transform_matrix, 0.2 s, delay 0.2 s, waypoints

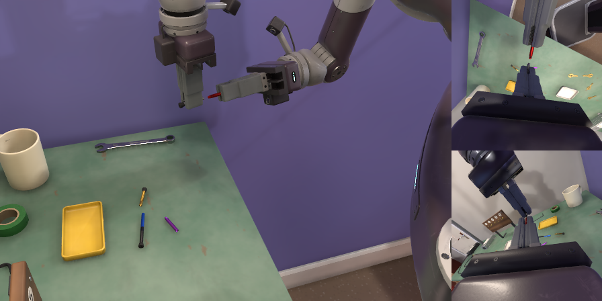R 472 -120 210, 53 85 0, 77 -48 -41, 5. L 507 -65 218, -2 -3 -100, -84 53 0, 5. Camera 166 476 614, 36 -70 -62, -89 -46 1
right matrix: 0.349 0.772 0.531 0.472 -0.222 -0.483 0.847 -0.120 0.910 -0.414 0.002 0.210; gripper: 0.005
left matrix: -0.534 -0.845 -0.022 0.507 -0.844 0.535 -0.034 -0.065 0.040 0.001 -0.999 0.218; gripper: 0.005

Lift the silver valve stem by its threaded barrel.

right matrix: 0.353 0.766 0.537 0.475 -0.229 -0.486 0.844 -0.117 0.907 -0.421 0.004 0.210; gripper: 0.000
left matrix: -0.534 -0.845 -0.023 0.508 -0.845 0.534 -0.033 -0.064 0.040 0.002 -0.999 0.218; gripper: 0.000
